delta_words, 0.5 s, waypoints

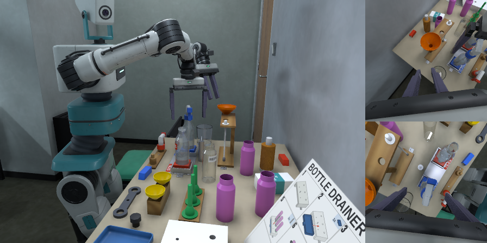R 25 300 1104, 1 100 -1, -98 0 -18, 128. L 153 246 1265, 27 88 -38, -82 0 -57, 35. Base. Camera 483, 0 28 96, 100 1 0

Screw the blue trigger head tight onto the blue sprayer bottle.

R right 0 close 68 L right 0 B500500500
